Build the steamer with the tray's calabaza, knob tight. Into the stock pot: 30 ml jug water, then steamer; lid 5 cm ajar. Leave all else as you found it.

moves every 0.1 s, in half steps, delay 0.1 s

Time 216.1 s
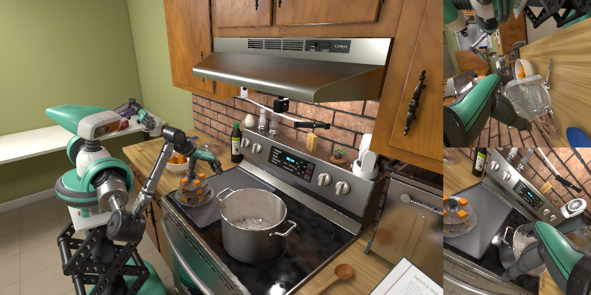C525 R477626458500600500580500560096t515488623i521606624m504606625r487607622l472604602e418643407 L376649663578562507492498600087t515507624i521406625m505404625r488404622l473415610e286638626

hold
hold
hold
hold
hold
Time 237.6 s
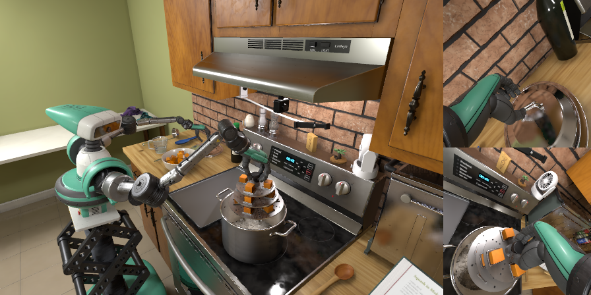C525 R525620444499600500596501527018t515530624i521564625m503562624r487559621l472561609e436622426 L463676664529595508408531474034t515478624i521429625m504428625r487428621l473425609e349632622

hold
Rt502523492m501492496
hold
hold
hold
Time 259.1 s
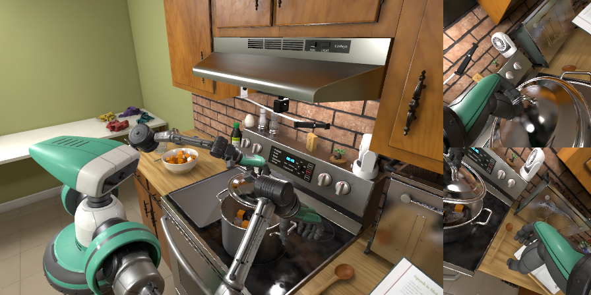C525 R543626377500600501585500553046t515516624i521577625m504577625r487578622l472580609e481634316 L534635456531595504406531488002t515464624i521447625m505448624r488448621l472449610e418599486

hold
hold
hold
hold
hold
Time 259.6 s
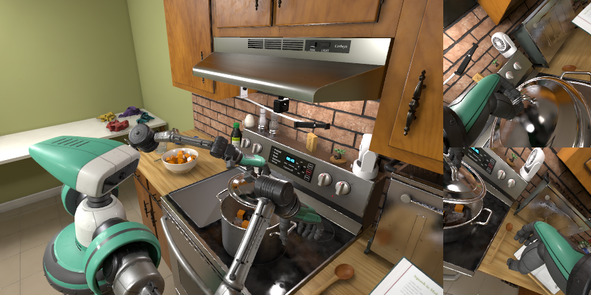C525 R543626377500600501585500553046t515516624i521577625m504577625r487578622l472580609e481634316 L534635456531595504406531488002t515464624i521447625m505448624r488448621l472449610e418599486

hold
hold
hold
hold
hold
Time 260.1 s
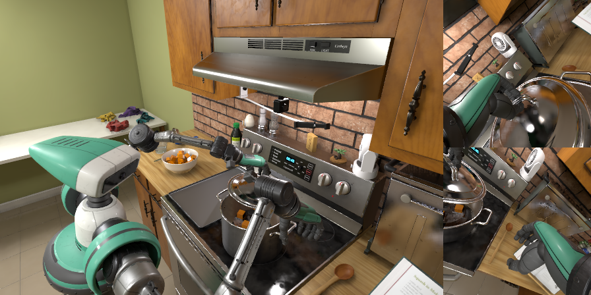C525 R543626377500600501585500553046t515516624i521577625m504577625r487578622l472580609e481634316 L534635456531595504406531488002t515464624i521447625m505448624r488448621l472449610e418599486

hold
Lt501487496i500509497m500502499r500502499
hold
hold
hold
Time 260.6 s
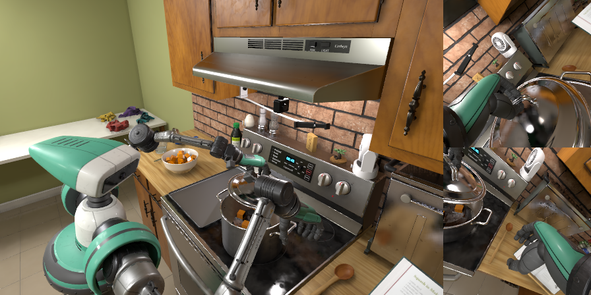C525 R543626377500600501585500553046t515516624i521577625m504577625r487578622l472580609e481634316 L534635456531595504406531488002t515464624i521446626m505448624r487448621l472449610e418599486

hold
hold
hold
hold
hold
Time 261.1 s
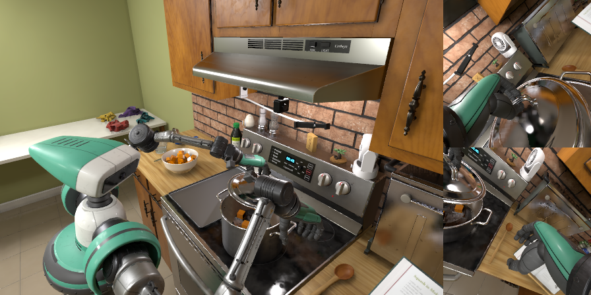C525 R543626377500600501585500553046t515516624i521577625m504577625r487578622l472580609e481634316 L534635456531595504406531488002t515464624i521447626m505448624r487448621l472449610e418599486

hold
hold
hold
hold
L498506496500500496500
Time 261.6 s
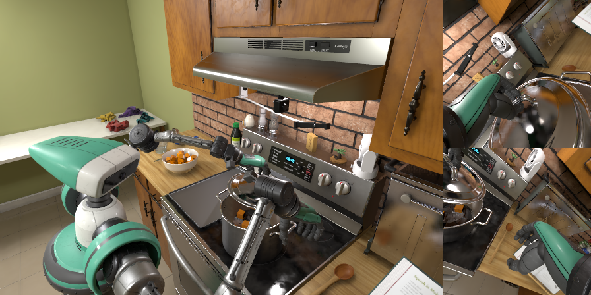C525 R543626377500600501585500553046t515516624i521577625m504577625r487578622l472580609e481634316 L534635456531595504406531488002t515464624i521447626m505448624r487448621l472449610e418599486

L500518489500500489500
L498528486500502485500
L498530486498502486500
L498528490498502490500
L498522495
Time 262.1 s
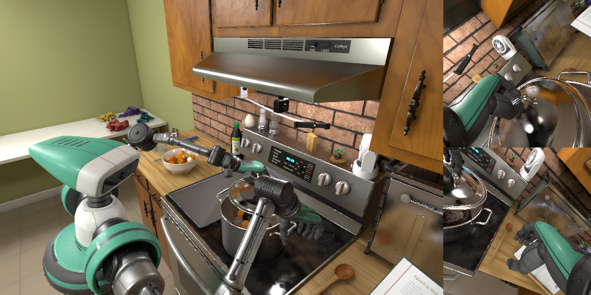C525 R543626377500600501585500553046t515516624i521577625m504577625r487578622l472580609e481634316 L534641453540592503409540489002t515464624i521447626m505448624r487448621l472449610e417599487

L499516498e500498496
L497512499
L497506499
hold
Lt502488496i499510496
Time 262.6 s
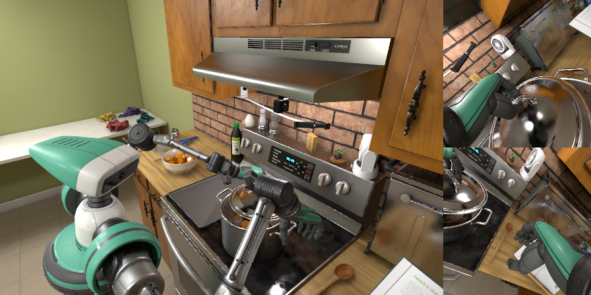C525 R543625377500600501585500553046t515516624i521577625m504577625r487578622l472580609e481634316 L534645453541591503409541489001t515464624i521447626m505448624r487448621l472449610e417599487

hold
hold
hold
hold
hold
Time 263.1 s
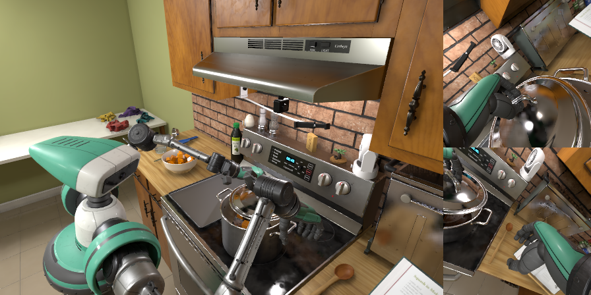C525 R543626377500600501585500553046t515516624i521577625m504577625r487578622l472580609e481634316 L534645453541591503409541489000t516463624i522447625m505449623r487448621l472449610e417599487

hold
hold
hold
hold
hold
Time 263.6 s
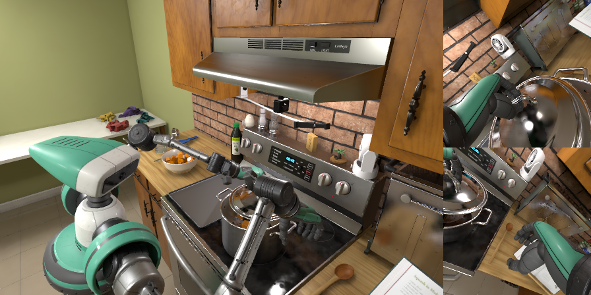C525 R543626377500600501585500553046t515516624i521577625m504577625r487578622l472580609e481634316 L534645453541591503409541489000t516463624i522447625m505449623r487448621l472449610e417599487

hold
Lt501490497i499510496r501502499
hold
hold
hold
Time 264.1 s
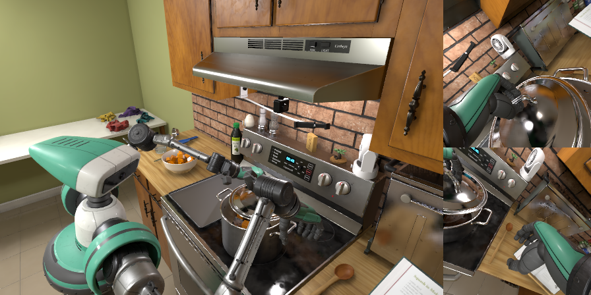C525 R543625377500600501585500553046t515516624i521577625m504577625r487578622l472580609e481634316 L534645453541591503409541489000t516463624i522447625m505449623r488448621l472449610e417599487

hold
hold
hold
hold
hold
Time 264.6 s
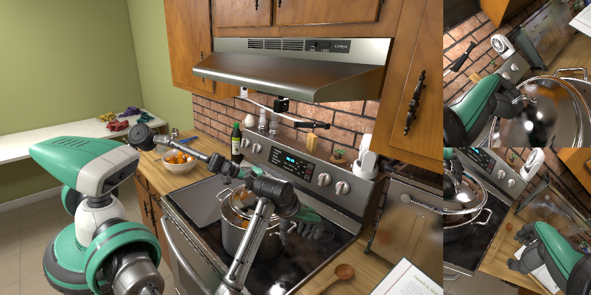C525 R543625377500600501585500553046t515516624i521577625m504577625r487578622l472580609e481634316 L534645453541591503409541489000t516463624i522447625m505449623r488448621l472449610e417599487

hold
hold
hold
hold
hold
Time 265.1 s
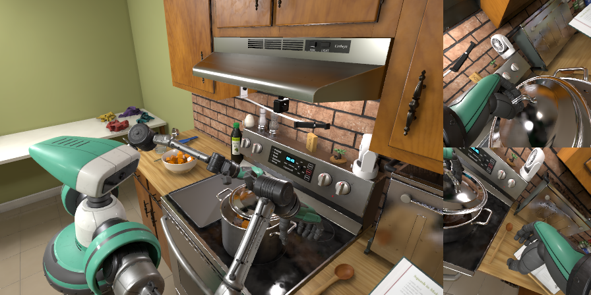C525 R543625377500600501585500553046t515516624i521577625m504577625r487578622l472580609e481634316 L534645453541591503409541489000t516463624i522447625m505449623r488448621l472449610e417599487

hold
hold
hold
hold
hold
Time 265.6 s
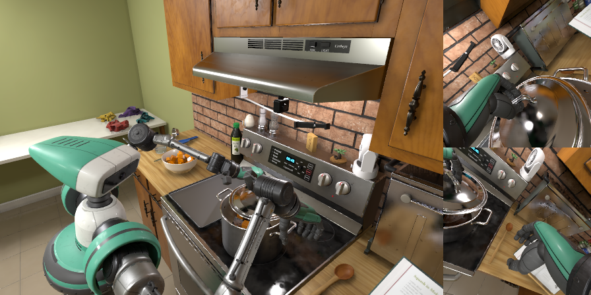C525 R543625377500600501585500553046t515516624i521577625m504577625r487578622l472580609e481634316 L534645453541591503409541489000t516463624i522447625m505449623r488448621l472449610e417599487

hold
hold
hold
hold
Li498511496m499500500r500501500
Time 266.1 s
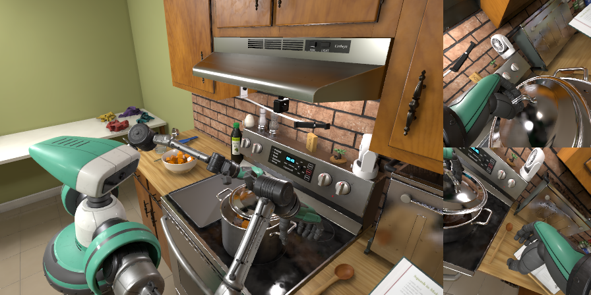C525 R543625377500600501585500553046t515516624i521577625m504577625r487578622l472580609e481634316 L534645453541591503409541489000t516463624i522447625m505449623r488448621l472449610e417599487

hold
hold
hold
hold
hold
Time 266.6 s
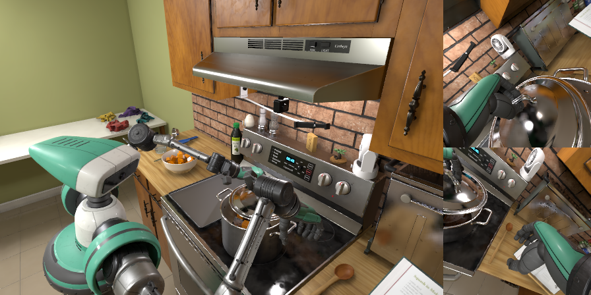C525 R543625377500600501585500553046t515516624i521577625m504577625r487578622l472580609e481634316 L534645453541591503409541489000t516463624i521447626m504449623r488448621l472449610e417599487

hold
hold
L498496501t501491497i499509496
Lt500496499i500504498
Lt500501500i500499500r500499500
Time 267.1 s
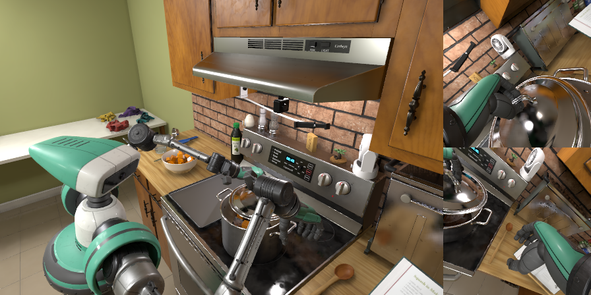C525 R543626377500600501585500553046t515516624i521577625m504577625r487578622l472580609e481634316 L534645453541591503409541489000t516463624i521447625m504449623r488448621l472449610e417599487

Lm500499500l500499500
L500498500t500501500i500498500m500497500r500498500l500497500
Lt500501500i500498500m500497500r500497500l500496500
Lt500504500i500495500m500494500r500494500l500495500
L498496501t500511500i500487500m500488501r500488500l499487500
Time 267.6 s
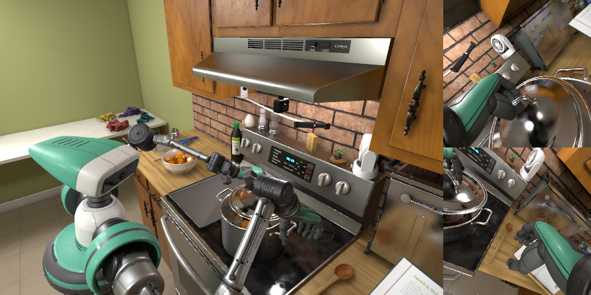C525 R543625377500600501585500553046t515516624i521577625m504577625r487578622l472580609e481634316 L534644453541591503409541489007t516467624i521444625m504446623r488445621l472446609e417599487

L493484499t500516500i500483500m500484502r500484500l500484500
L484468498t499515500i500483500m500483502l500481500
L468444497t499508500i500490500m500488501r500488500l501487500
L449426494t500502500l501492499e455460512
L429426488
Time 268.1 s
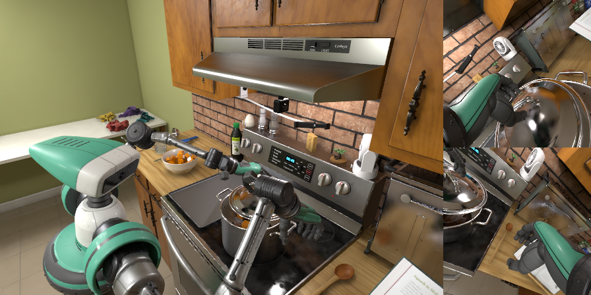C525 R543626377500600501585500553046t515516624i521577625m504577625r487578622l472580609e481634316 L531638452541591503409541489044t515484624i521424626m504426625r488427621l472424610e414596488

L414442484500500500500
L404462482e437478535
L406474481e441484535
L425484485
L449488490
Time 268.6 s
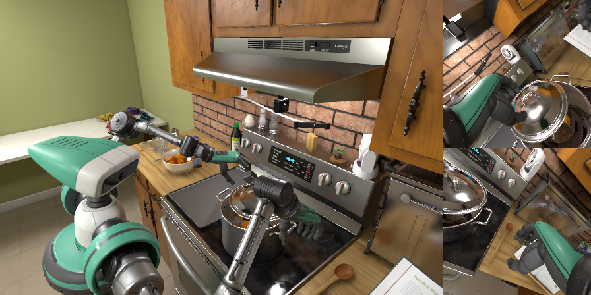C525 R543625377500600501585500553046t515516624i521577625m504577625r487578622l472580609e481633316 L508624448542591503410542489045t515483624i521423626m504423625r488423621l473421609e396587495

L475498494501500502500
L492500497
hold
L500500500
hold
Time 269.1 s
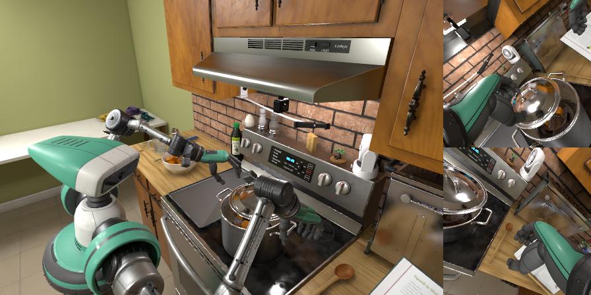C525 R543626377500600501585500553046t515516624i521577625m504577625r487578622l472580609e481634316 L503624447541591503410541489045t515483624i521423626m504423625r488423621l473421609e394586496

hold
hold
hold
L502500499
hold
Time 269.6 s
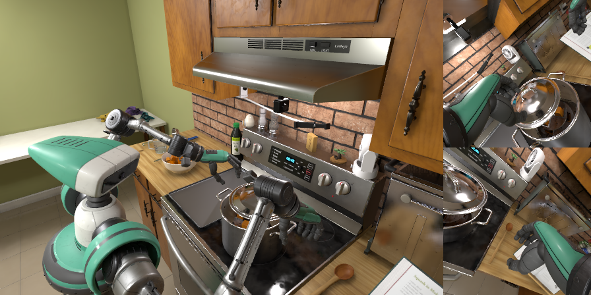C525 R543625377500600501585500553046t515516624i521577625m504577625r487578622l472580609e481634316 L503624447541591503409541489045t515483624i521423626m504423625r488423621l473421609e394586496

hold
hold
hold
hold
hold
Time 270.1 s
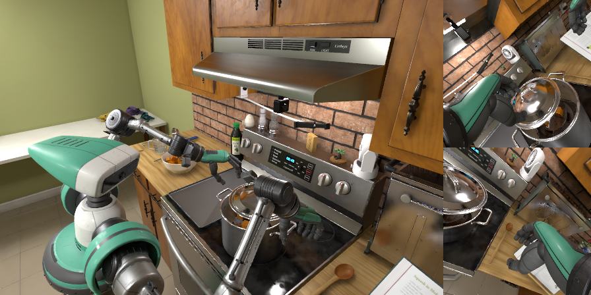C525 R543625377500600501585500553046t515516624i521577625m504577625r487578622l472580609e481634316 L503624447541591503409541489045t515483624i521423626m504423625r488423621l473421609e394586496

hold
hold
hold
hold
hold
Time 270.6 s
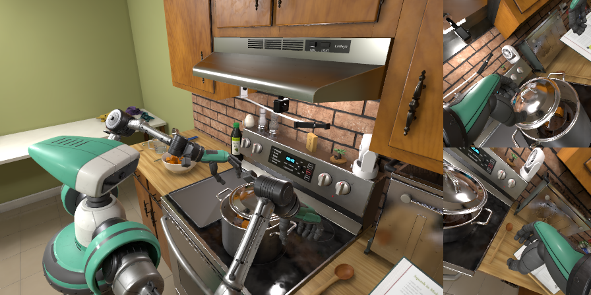C525 R543625377500600501585500553046t515516624i521577625m504577625r487578622l472580609e481634316 L503624447541591503409541489045t515483624i521423626m504423625r488423621l473421609e394586496

hold
hold
hold
hold
hold
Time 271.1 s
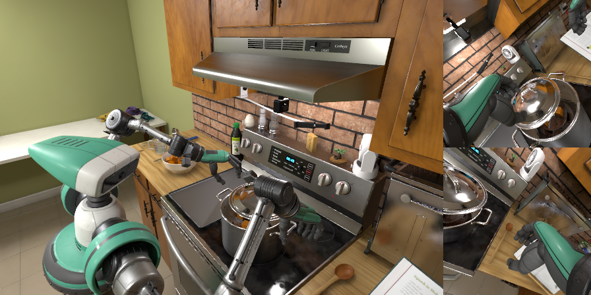C525 R543625377500600501585500553046t515516624i521577625m504577625r487578622l472580609e481634316 L503624447541591503409541489045t515483624i521423626m504423625r488423621l473421609e394586496

hold
hold
hold
hold
hold
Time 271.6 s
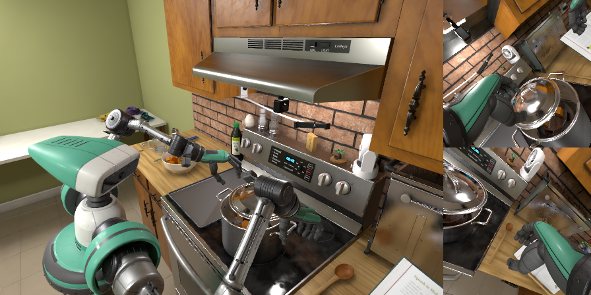C525 R543625377500600501585500553046t515516624i521577625m504577625r487578622l472580609e481634316 L503624447541591503409541489045t515483624i521423626m504423625r488423621l473421609e394586496

hold
hold
hold
hold
hold
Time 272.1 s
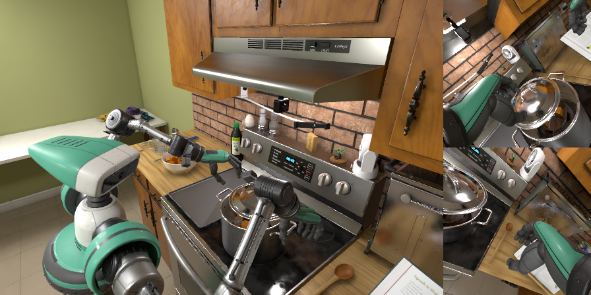C525 R543625377500600501585500553046t515516624i521577625m504577625r487578622l472580609e481634316 L503624447541591503409541489045t515483624i521423626m504423625r488423621l473421609e394586496

hold
hold
hold
hold
hold
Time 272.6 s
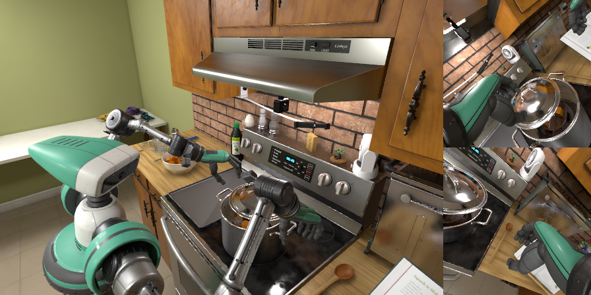C525 R543625377500600501585500553046t515516624i521577625m504577625r487578622l472580609e481634316 L503624447541591503409541489045t515483624i521423626m504423625r488423621l473421609e394586496

hold
hold
hold
hold
hold
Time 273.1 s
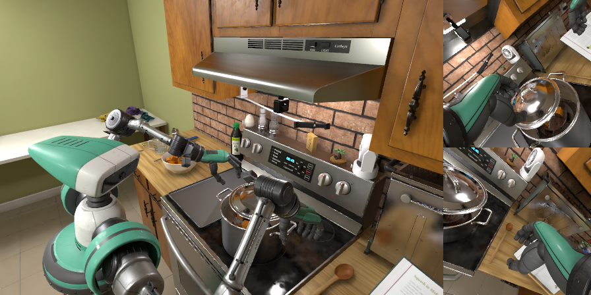C525 R543625377500600501585500553046t515516624i521577625m504577625r487578622l472580609e481634316 L503624447541591503409541489045t515483624i521423626m504423625r488423621l473421609e394586496

hold
hold
hold
hold
hold
